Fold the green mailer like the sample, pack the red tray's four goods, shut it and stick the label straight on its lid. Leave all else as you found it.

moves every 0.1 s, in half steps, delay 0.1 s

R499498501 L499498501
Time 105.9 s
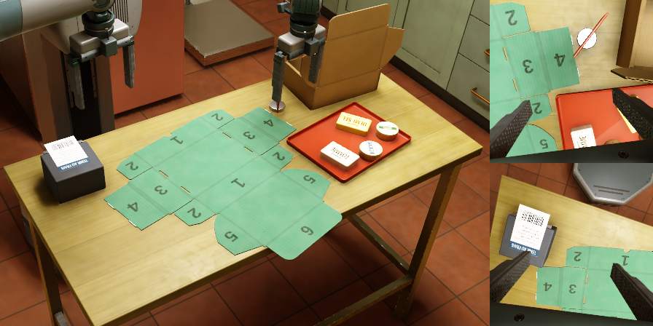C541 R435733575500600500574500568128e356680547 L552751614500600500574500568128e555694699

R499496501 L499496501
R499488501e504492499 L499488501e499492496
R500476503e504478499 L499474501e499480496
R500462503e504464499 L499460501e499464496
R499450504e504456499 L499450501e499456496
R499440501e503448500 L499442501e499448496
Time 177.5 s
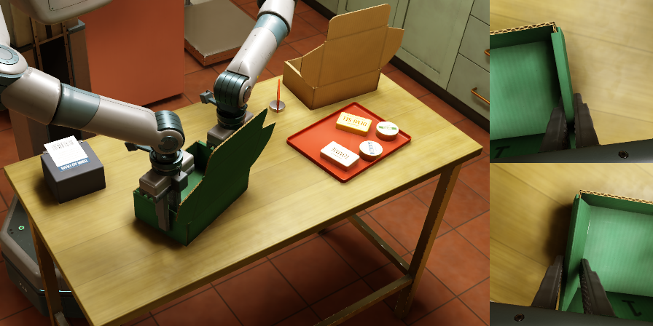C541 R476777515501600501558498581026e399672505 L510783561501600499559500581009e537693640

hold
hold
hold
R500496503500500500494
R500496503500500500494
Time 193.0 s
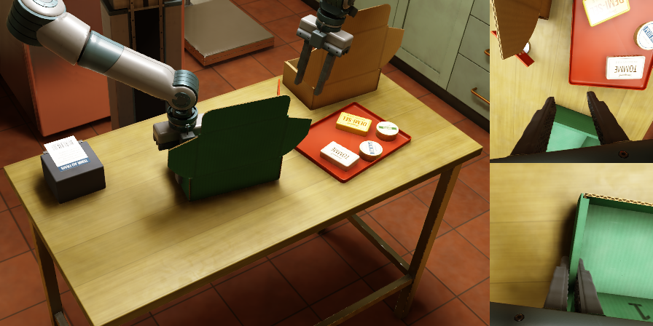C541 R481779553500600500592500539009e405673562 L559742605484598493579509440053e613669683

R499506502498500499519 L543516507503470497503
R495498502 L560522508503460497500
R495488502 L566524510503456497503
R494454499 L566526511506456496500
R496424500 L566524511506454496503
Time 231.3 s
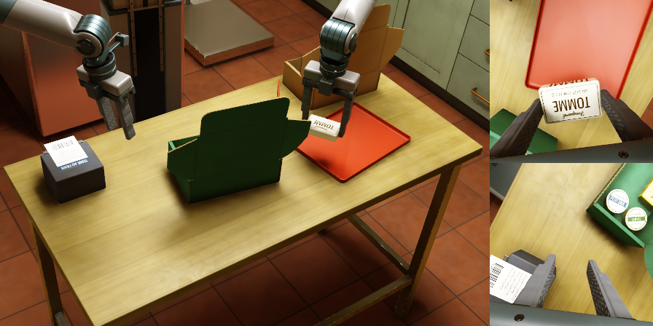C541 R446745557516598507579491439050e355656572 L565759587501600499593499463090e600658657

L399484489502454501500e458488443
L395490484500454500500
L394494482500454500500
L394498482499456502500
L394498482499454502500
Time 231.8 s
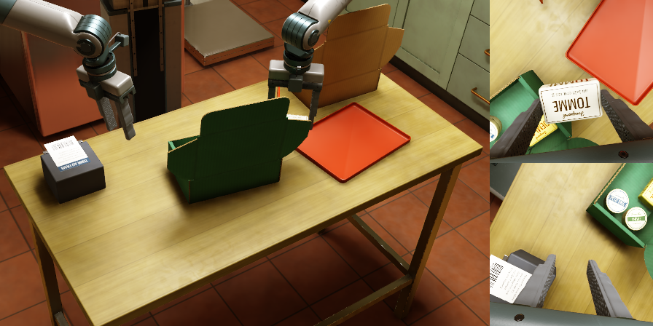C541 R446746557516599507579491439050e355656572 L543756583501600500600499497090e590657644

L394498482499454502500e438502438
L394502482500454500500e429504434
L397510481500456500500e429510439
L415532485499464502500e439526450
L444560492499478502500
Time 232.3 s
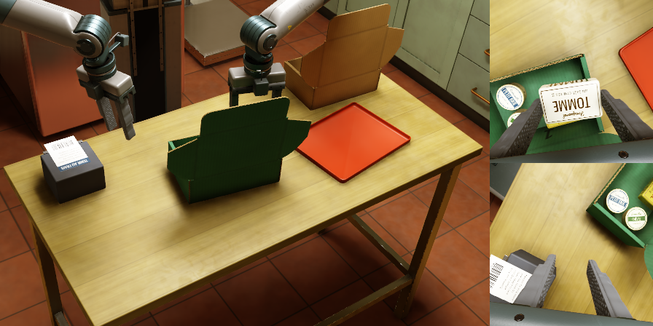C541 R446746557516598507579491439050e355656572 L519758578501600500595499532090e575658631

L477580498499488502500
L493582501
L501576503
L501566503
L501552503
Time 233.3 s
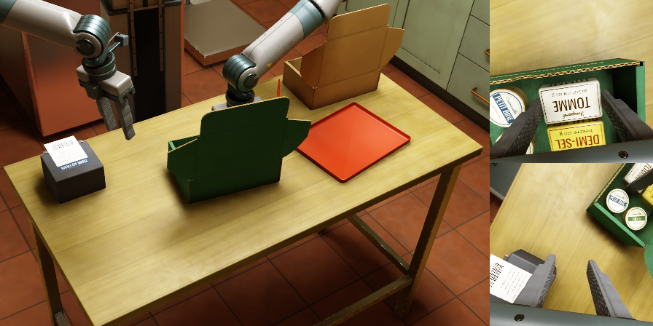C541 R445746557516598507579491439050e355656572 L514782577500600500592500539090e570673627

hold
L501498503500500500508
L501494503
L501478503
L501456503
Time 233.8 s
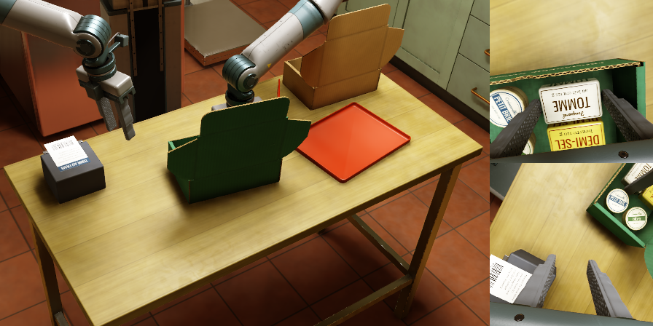C541 R446746557516598507579491439050e355656572 L514781577500600500592500539098e570673627

L501426503
R502498501500502500500 L503400503500502500497
R508498488504508500500 L511386505500510500500e518428513
R517500473507514499503 L527388508502520501492
R524502463511518501500 L550414510503534503500
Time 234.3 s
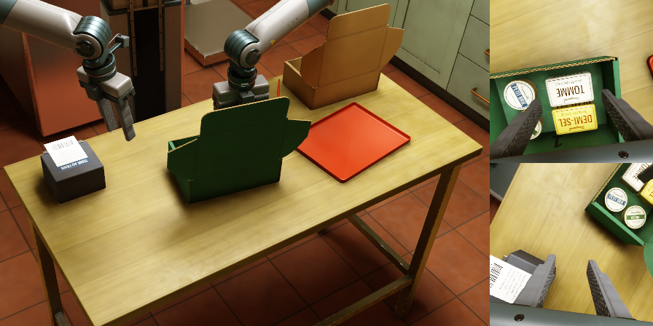C541 R447746555517598508576493436050e357656571 L516761578500600500594500534089e575659630

R526502459511520501500 L571442513502548505494
R526502459511522501500 L585466515504556506500
R526500459510522498500 L587476516502560505493
R523500460512522499500 L587478516502560505500e547496546
R523500460512520499503 L585480517502560505494
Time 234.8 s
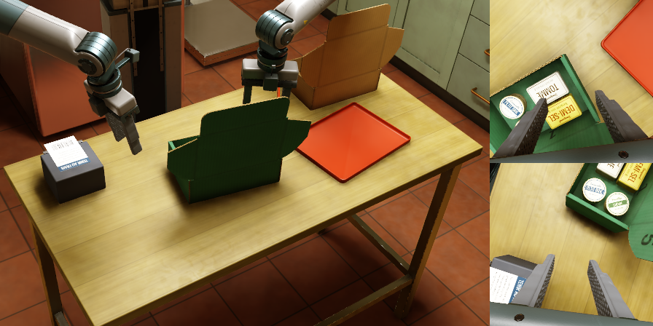C541 R452747545519597515565499424053e364658568 L534752580497600502600504494076e587656641

R524500458511520501500 L585478515502560505500
R524502458509522500500 L586480513503560503495
R524502458509522500500e547510484 L583480507503562503500
R524502458511522501503e545508488 L575480499502562505497
R524500458512520499500 L565480488502562505500
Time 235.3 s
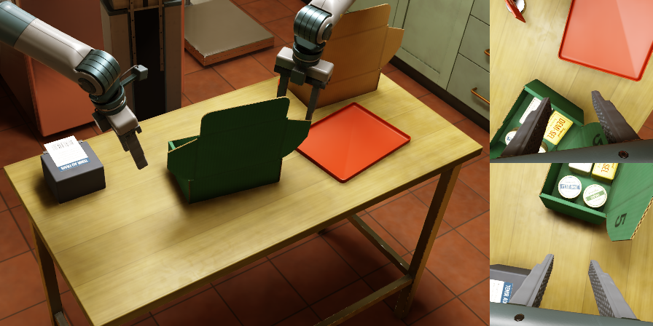C541 R457747535521596520552506415059e372660565 L552747582494600506586508450062e595656650

R524502458512520499500 L557482478502560505500
R524500458510520498500 L548482463503560503500
R523502460509520500500 L539482454503560503500
R514500474506514501500 L532484444501560503500e457506449
R508498488 L525482441500558504500
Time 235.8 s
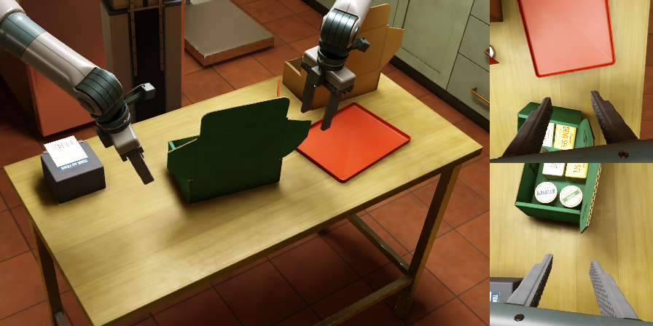C541 R462748526525594525539514409059e381664563 L563744573494599511554513417062e591658646

L517486457499540502500
L507492479499520502500
hold
L501498503
hold
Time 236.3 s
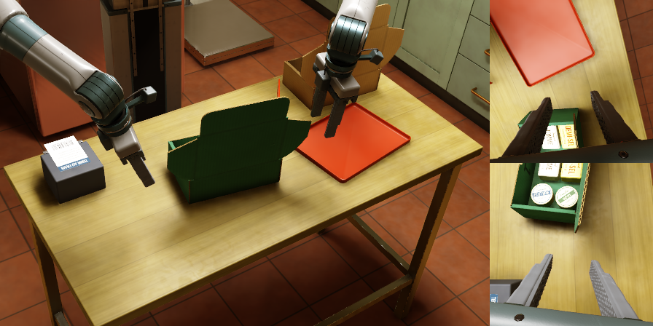C541 R463748526525594525538514409059e382664563 L565742567494599512538514409062e587658641

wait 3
R501498503
hold
hold
R521498512500502500496 L477498492500500500493
R544500520500502500491 L456500482500500500488
R562500529 L437500475
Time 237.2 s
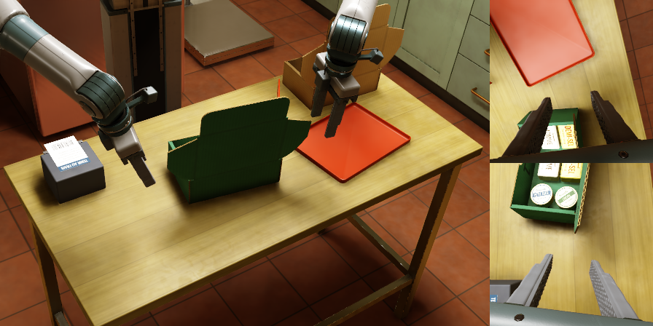C541 R465748527525594525538514408050e384664563 L563742567494599512539513409050e586659640

R560500528 L438500476
R544498520 L457498484
L478498494
hold
R500496504498500499460 L498498504500502500460
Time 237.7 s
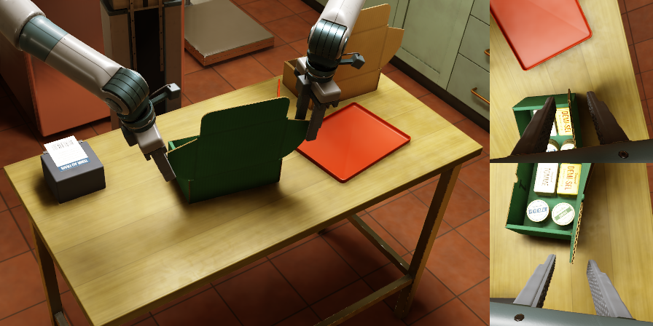C541 R474748530525594524538514408050e389664562 L553743562495599512539513409050e581659635

R500498504498500499460 L498498504500502500460
R499498502500500500460 L499498502500500500460
hold
hold
L501500503
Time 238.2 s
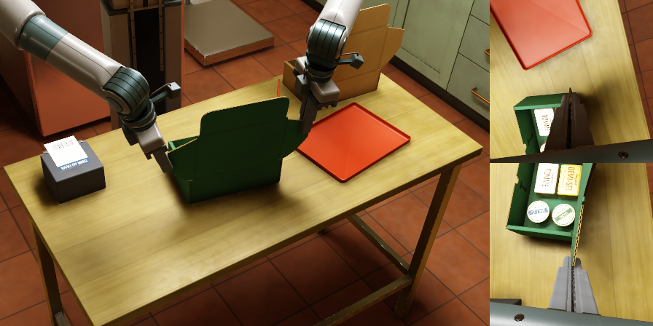C541 R474748530525594525538514408002e389664562 L553743562495599513538514409002e580660635

R498498504498502499500 L500500504498498499500
R497498512496514500500e488488501 L498498510497486497500e503490503
R493496519493528501500 L494498517496472494500
R492496527493538501500 L490498522494462493500
R493496530493540501500 L489498524494458493500
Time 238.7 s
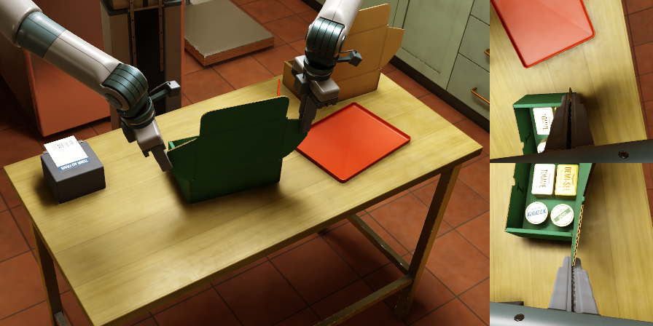C541 R474748532527594519528511405002e384660563 L552742564495599510548511413002e583657637

R495496531493542501500 L487498523496458494500
R496498531493542501500 L487498523496458494500
R496498531493542501500 L486498520496458494500
R498498532493542501500 L484500519495458496500
R500500533494542499500e493470506 L484500517495458496500e503488503
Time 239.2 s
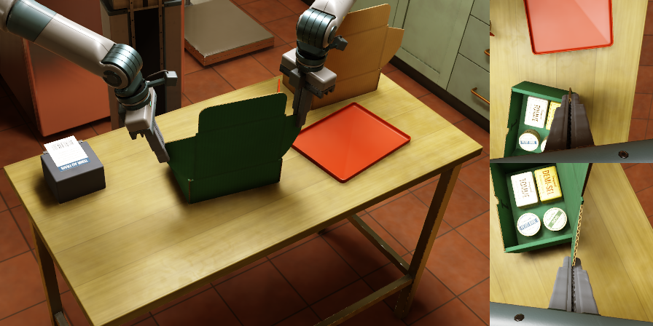C541 R472747539530595504496505400002e376654565 L549742568498600506573506432002e586655641

R502500534494544499500 L484500517495458496500
R502500534494544499500 L482500516495460496500
R505500533494544499500 L482500516495460496500
R505502533494544499500 L481502513495460497500
R507502532495544497500 L481502513493458497500
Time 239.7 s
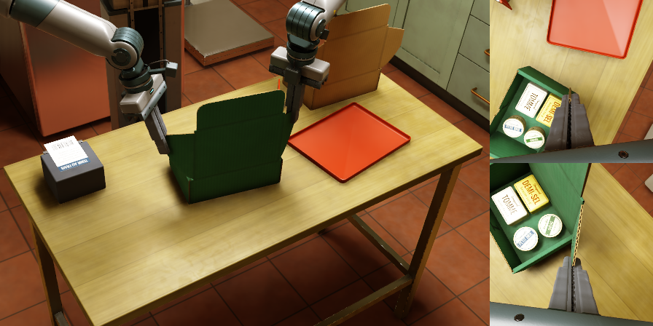C541 R473748545530595489464500407002e376648566 L545742572500600501590501457002e588652643

R507504532495544497500 L479502512493458497500e496490498
R510504531493544497500 L478504514492460498500
R510506531493544497500e533508491 L479504512490460498500
R513506530494544495500e542514491 L479504512490460498500
R513506528494544495500 L480504510489460499500
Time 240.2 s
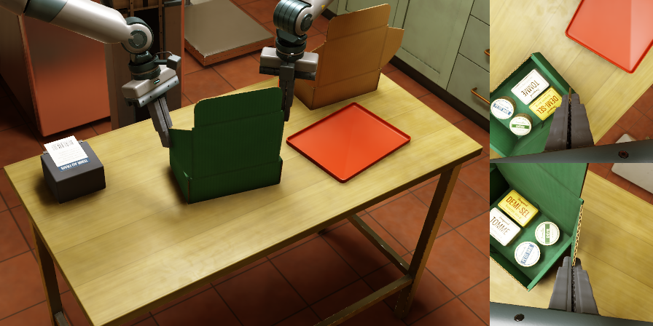C541 R475749552527592473435497424002e381650564 L541743574502600494599497487002e588649643

R515506529494544495500 L478506510489460499500
R516506527494544493500 L479506508491460500500
R518506524494544493500 L478506505488460501500
R519506522494542493500e557528491 L478506505490460502500e490500489
R519508522493542490500e561528493 L478506505488460503500
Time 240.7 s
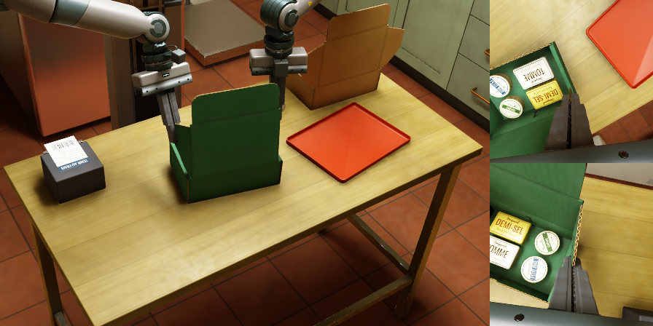C541 R478750557521589459414498450002e391656562 L536744575505599487598497518002e587649643

R519506520493542490500 L479506503488460503500
R518508519493540490500 L480506504488462503500
R510512516487526490500 L487512509483476499500
R500520515478510490500 L492516516477492494500
R491524516471498491500 L494522522472502489500
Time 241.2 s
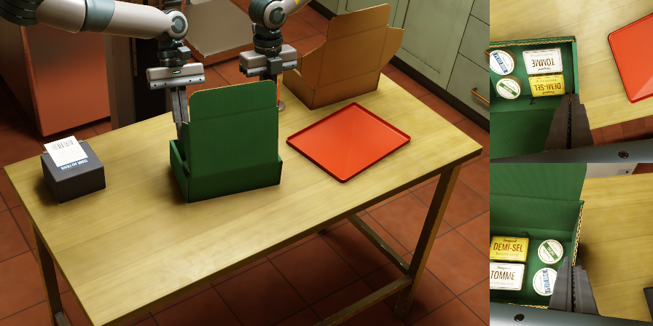C541 R482752560516583447403502475002e402664561 L532746576509597477591502541002e587649643

R489526515470494493500e525548503 L495524524471504487500
R490526511468494492500 L496526522471506487500e503528499
R491526509470496493500 L497526521472506485500
R492524507472496494500 L498524519475504486500
R497524512478496494500e554518507 L497522516479504488500
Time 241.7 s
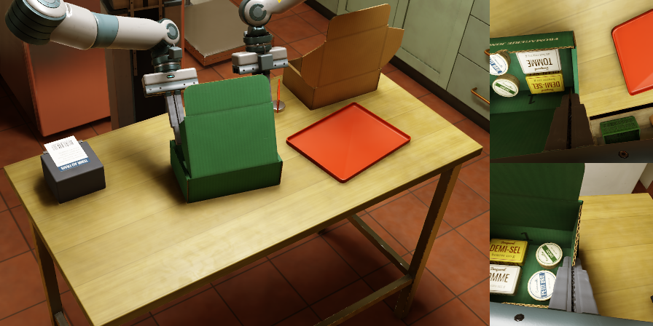C541 R480758563524567429405502470002e407676562 L531752580517587454593502537002e589656643

R496520509480496495500e610454511 L499518513482502492520
R496512505487498499500e608432510 L498512510489502495500
Re568450510 L499506511497502497500
L496496529503506497500
L493486548506514496500e511476514
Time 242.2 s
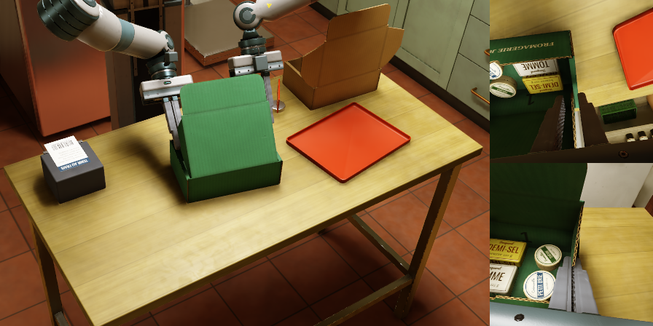C541 R480761563527557422405501468002e423668564 L531755583520581444594501535022e589661643

L504474553511524494500e528458535
L521464545514534493500e537436553
L532460535517540492500e540422562
L535454525519542491503e540424567
L530454516519544491500e530436560
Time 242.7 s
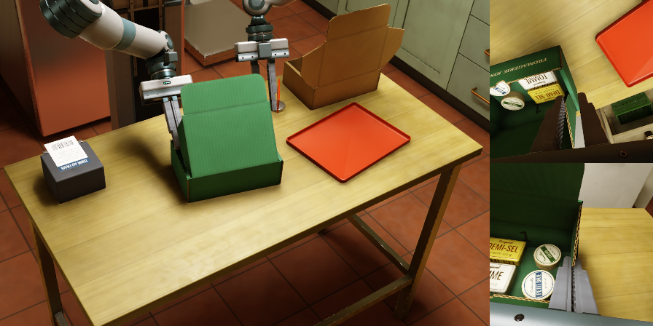C541 R480761563527557423406501467002e423668564 L535749592512585448599494513023e597648654

L522454504519544491505e526456554
L516454490518544491500e512454536
L508454477518542491506e501458518
L505452469518542491500e489452504
L503452466517544492505e482450496
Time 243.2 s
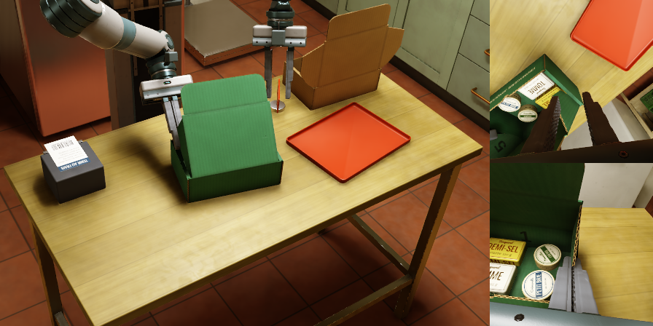C541 R480761564527557423405501467002e423668564 L539739591502591459597488479037e599638662

L504452467517544492500e477450492
L504452467518544491506e475458486
L500452467518544491500e472468478
L497454468518544491507
L486460467518544491500
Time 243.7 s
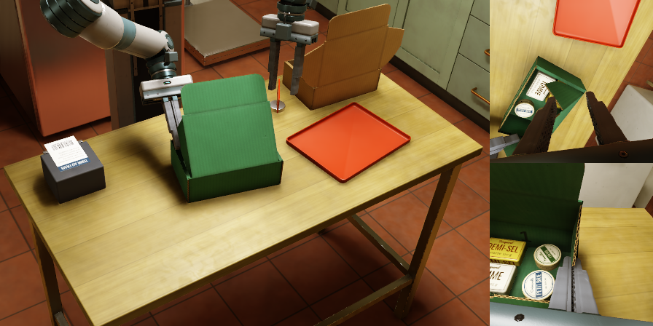C541 R480761564527557423406501467002e423668564 L541729583496596472584487447054e594628659

L474466466518542491511
L451472464518542491500
L430478461518542491510
L416484459518544491500e419504412
L407488457517544492511e410508410
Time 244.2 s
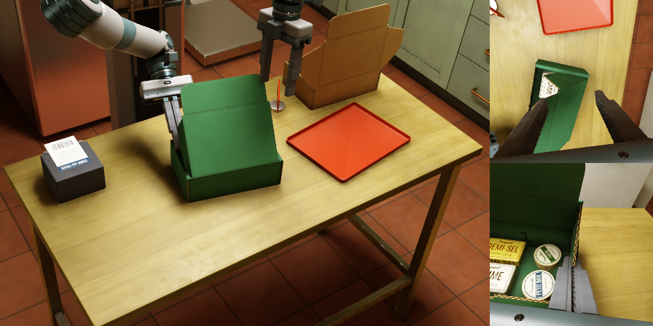C541 R480761563527557423405501467002e423668564 L532722575496599487561492421076e582627645

L405490458517544492500e404514412
L409492464515540491500e406516421
L428502484511530494500e431516444
L454514509
R497500501 L480514519503506499500
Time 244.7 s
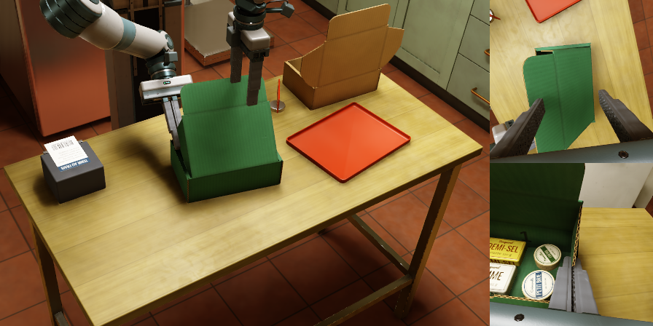C541 R480761563527557423406501467002e424668564 L513722567500600500535500406087e565629631

hold
hold
hold
L497508512502500501500
L493518521504500502500
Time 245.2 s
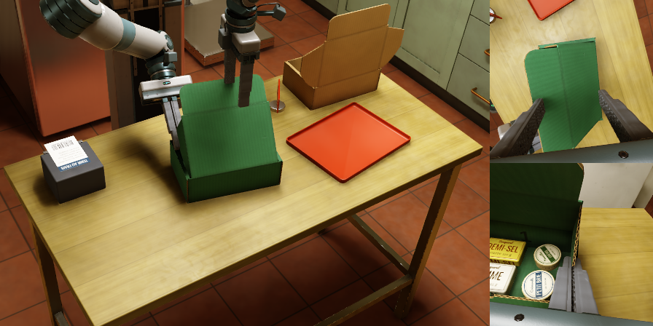C541 R480761563527557422405501467002e423668564 L512723569500600500534500406086e565630631

L491528529507500503500
L492532527507500503500
L493536525508500502500
L494538522508500502500
L494540517508500502500
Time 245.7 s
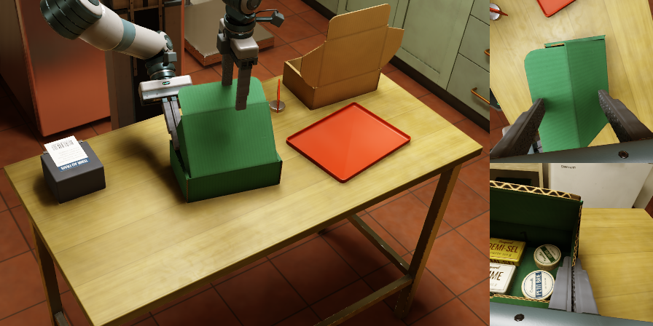C541 R479761563527556422406501467002e424668564 L510729574498600505534505406086e566634630

L496540514507500503500e495530487
L498542510507500503500
L499540506505500503500
L501542503506500501500
L503542499506500501500
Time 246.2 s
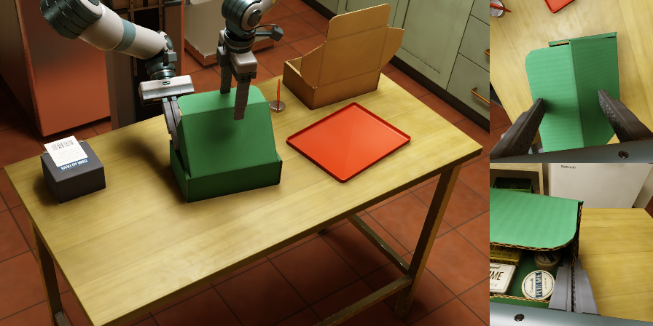C541 R480761563527556422405501467002e424668564 L510737575495599511534511407086e566640627

L503540495508502502500
L504540491507502503500
L507536485505500503500
L508534484504500502500
L508528484496500498500
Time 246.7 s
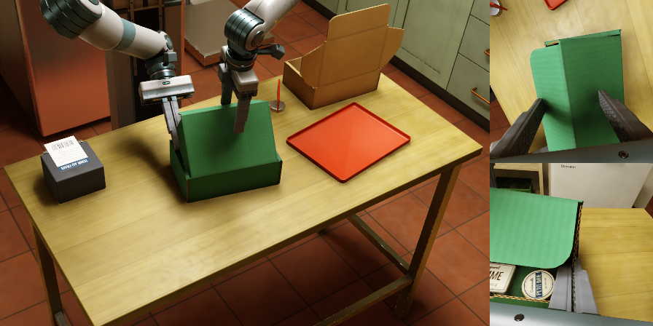C541 R480761563527557422405501467002e423668564 L510745573494598517533518407087e564649624

L507522485487500494488e495500497
L507516485480500491500
L505510489479500493500
L504506491485500495500
hold
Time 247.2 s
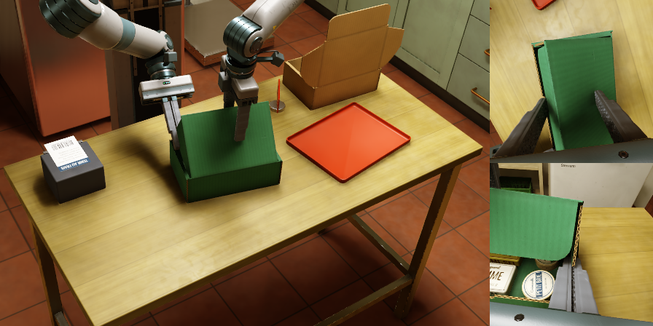C541 R480761563527557423405501467002e423668564 L511749570497600508533508406075e564647625

hold
L500502500498500499488
hold
hold
L498500504500500500497
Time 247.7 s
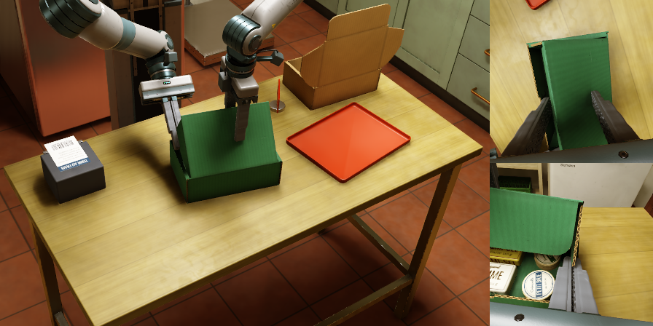C541 R480761563527557423405501468002e423668564 L512750569498600505533506406064e564647625

hold
hold
hold
hold
R499498502500500500500 L499498502500500500500
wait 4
L498498504
L496498505
hold
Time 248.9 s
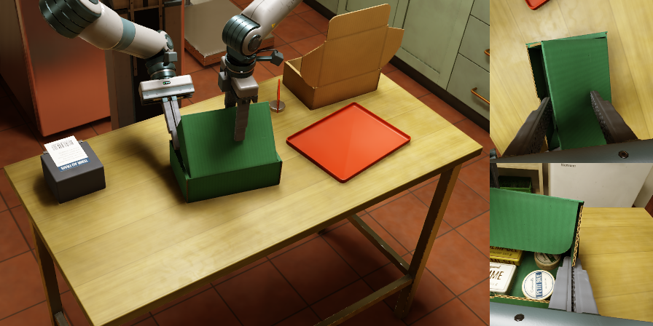C541 R480761563527557423405501467002e423668564 L512749569498600505534505406062e564646625

hold
L498498504502500501500
L498498504
hold
R498500504500502500514
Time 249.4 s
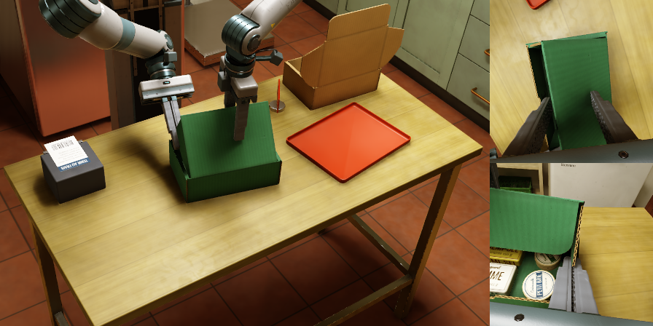C541 R479761563527557423405501467002e423668564 L512749569498600505534506406062e564647625

R494500513
R486498525e504506500
R476496548503500499500e496516498
R463492560508500502500e473528496 L498500504498500499500
R452492546519500507500e437504489 L498506508491500496500
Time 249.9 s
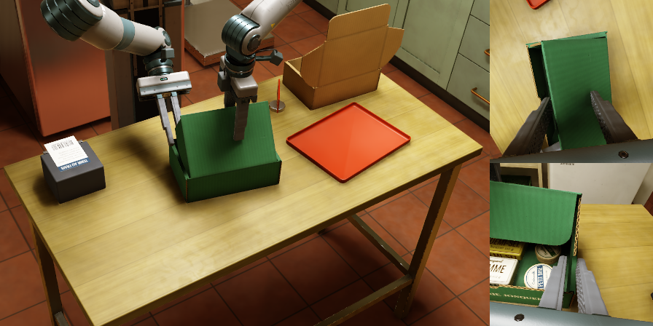C541 R476761570527559424405501468016e422671564 L511749569498600505533506406062e564646625

R445492519530500512500e401470485 L496512514481500493500
R444488496535500514500e372450485 L495518515476500491500
R444488492538498513503e354450492 L495520515476500491500
R447484491539494511500e343456502 L495522515476500491500
R449478492539490507500e338456513 L496522514476500491500
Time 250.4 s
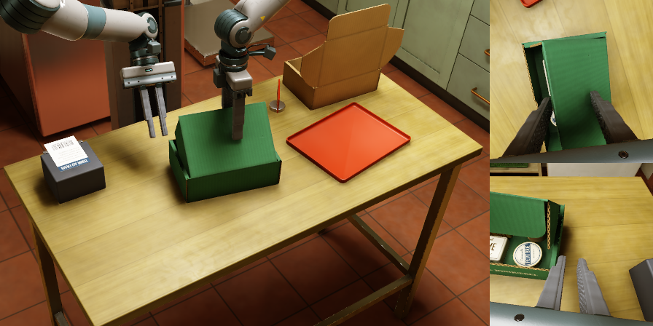C541 R464759571520579442405500467019e396663561 L511753572504599488533487407062e564642626

R457472493539484502500e339458525 L496524514476500491500
R463466494534478498505e341466534 L496524514476500491500e498514495
R467462496531474495500e349474545 L496524514476500491500e503526495
R469460495530472492503e363478549 L499524513476500491500e501532494
R469458495530470492500e380472550 L499524511476500491500e495530491
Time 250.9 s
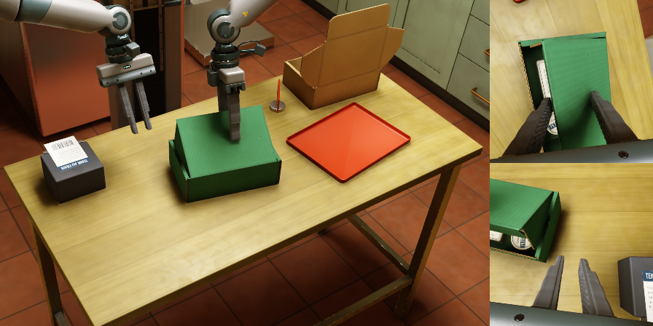C541 R455752569528590468412511454027e362656569 L510758574512594468532466411062e563643625

R469460496530470492503e400474549 L498526510476500491500e496538489
R470458497530470492500e420476545 L498526508476500491500e506558492
R473460496528474493500e436488539 L499526506477500494500e513572495
R484470497519482493500 L500518504485500495500e512558499
R493484501
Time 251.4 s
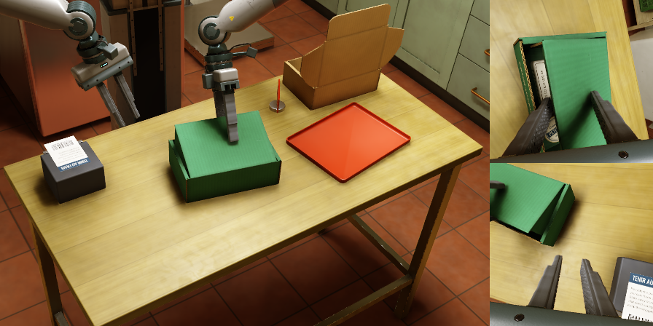C541 R448744568537593494424527441030e344652579 L509763575517586451529448420062e564654624

R498494504503496499500
R500498504
hold
R496500505501500498500 L501502503504500502500
R475504511508504488500 L501500507515500505500
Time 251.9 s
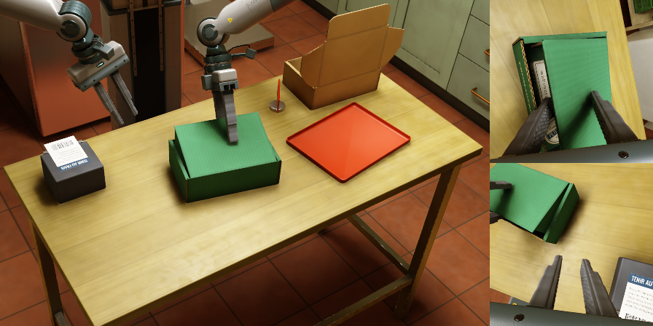C541 R448743568538592496425529440030e342652580 L509763575518585451529448420062e564655624

R448508518514508475500 L500498509529500509504
R430510523519510465500 L499494511540500514500
R423510524520510461500 L498490510542500515504
R423510524520512461500 L496492514543500517500
R426508523520512461500 L496496514543500517506e499490502
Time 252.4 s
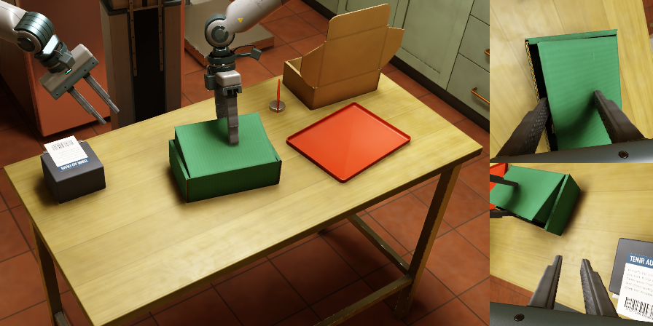C541 R433746572559581504431553451030e319663599 L509762577510596474532472409072e566649625

R425508520520512461500 L497502516543500517500e497510497
R425506520520510461500 L496506514543498516505
R423506519520510461500 L496514514540498514500
R423506519518512460500 L498518510532500512500
R422506521518512460500 L498522508524500509500
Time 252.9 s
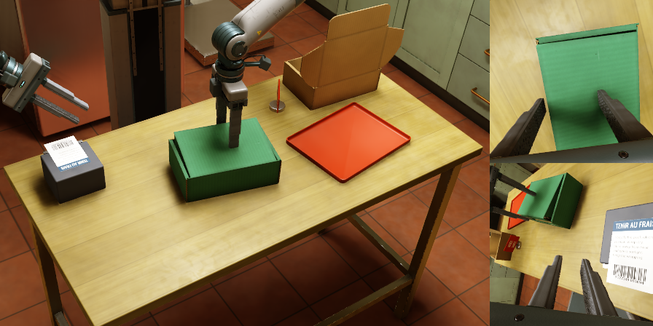C541 R416748576581558509447578467030e305669620 L508763579499600503534503406083e566654625

R422504521520512461500 L499520506518500508500
R420502520520510461500 L499516506
R422504517520510461500 L499512506505500503503
R430512514518512460500 L499512506504500502503
R445522510518512460500
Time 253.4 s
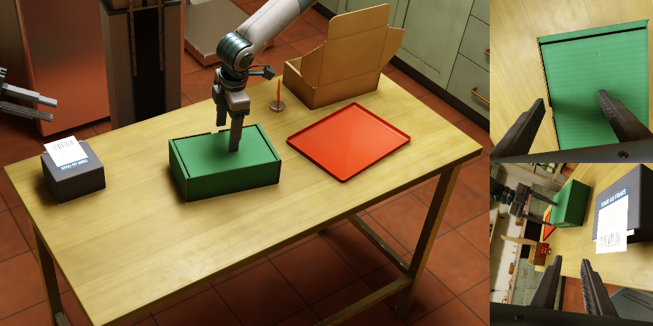C541 R398750581595530509471595484030e303670626 L508764579496600509534510406086e566657624

R471540502518512462500e538536427 Le498516495
R495558496518510466500e554560412
R519574493516510470500e563586412
R532578493515508472500
R529564498
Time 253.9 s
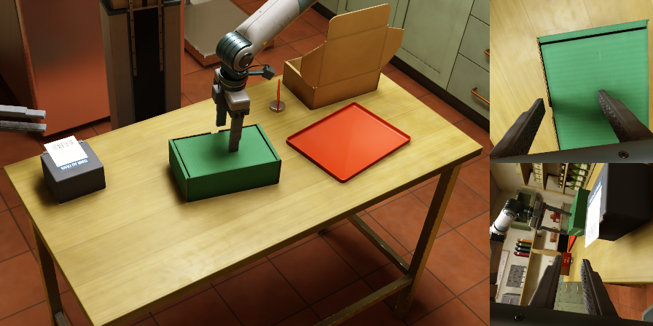C541 R396762580600504504496600498030e313682609 L508764579496600509534510406086e565657624

R518532499504504491500
hold
R501498503500502500500
hold
hold
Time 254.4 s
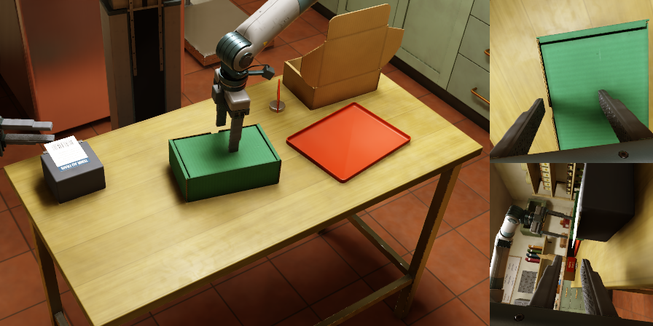C541 R398766580600500502500600500030e316687606 L508764579496600509534510406086e565657624

hold
hold
R502498501
R503498499
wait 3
R515498483 L500494504
R525496465500500500494 L501476503
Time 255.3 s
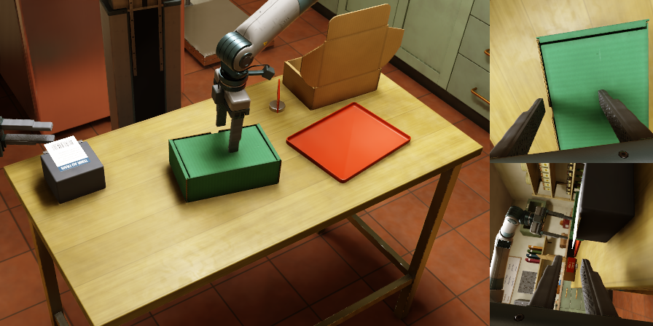C541 R399766579600500502500600500030e317687606 L508764579496600509534510406086e565657624

R532496455 L510458498
R527496462 L520448490500500500491e506468507
R518496475 L539452478496500498500
R510498487500500500476 L551462466495500497472
L561468458493500497500
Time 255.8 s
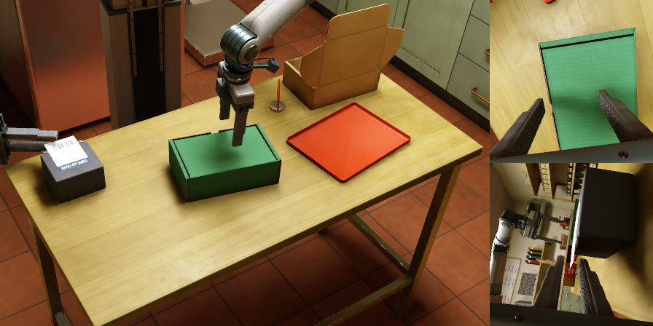C541 R404766571600500502500600500009e320689603 L512756576496599509534510406086e568651626

R504496500 L565474455491500496460
R502488501 L567474456491500496460
R500476504 L567474454491500496463e513492510
R499460506 L565474455490500498500e510494507
R498444510 L561476458490500498460e508494506
